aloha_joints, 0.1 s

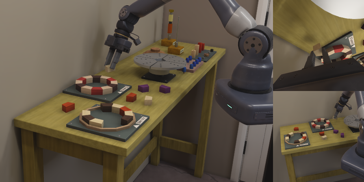R joints 41 53 71 32 52 -93, 547 -304 63, 37 23 -90, -53 85 -1, 25. Torso joints 541. Base. Camera 807 1270 552, -22 -91 -35, -97 22 5
[0.721, 0.931, 1.232, 0.556, 0.912, -1.617, 0.22, 0.541, 0.000, 0.000, 0.000]

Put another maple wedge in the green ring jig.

[0.643, 0.845, 1.347, 0.568, 0.850, -1.557, 0.18, 0.541, 0.000, 0.000, 0.000]
